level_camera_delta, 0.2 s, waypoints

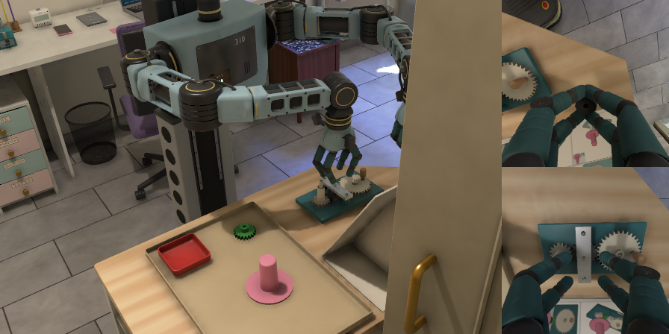R 154 773 1091, -1 100 0, 85 1 53, 34, tips 19 -25 131, 19 25 131, -19 25 131, -19 -25 131. L 347 761 1153, 0 100 0, 98 0 20, 0, tips 19 3 130, 19 -4 129, -19 -7 131, -19 6 131. Base. Camera 862, -4 56 83, 100 7 0

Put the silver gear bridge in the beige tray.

R499502498500498499499t500499500i500500500m500500500r500500500 L498500498500500500501t499497499i500505498m500508497r500492497 B501500500
